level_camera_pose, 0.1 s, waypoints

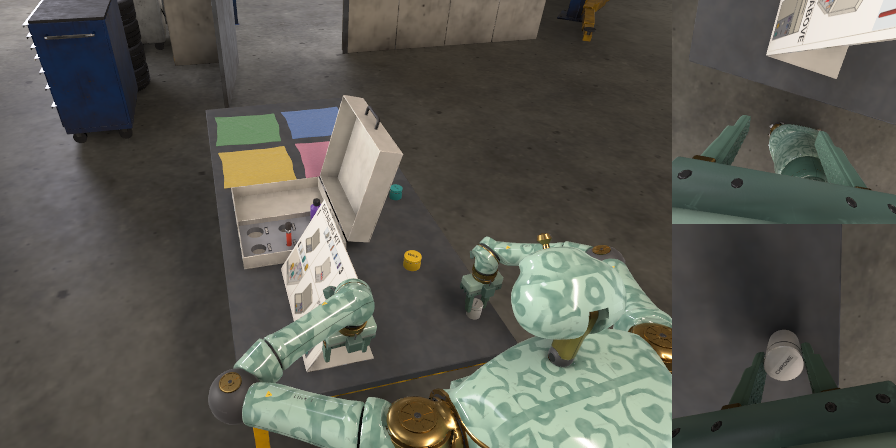R 438 1118 1046, 0 100 -1, 94 0 34, 42. L 36 946 738, -5 98 17, 95 0 32, 79. Base. Camera 1160, 1 61 79, 100 -1 0
R609779511500600499594500534042 L509737434495598517595500532079 B500500500

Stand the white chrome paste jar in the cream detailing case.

R609780512500600499594500534036 L509737435495598517595500531079 B500499500
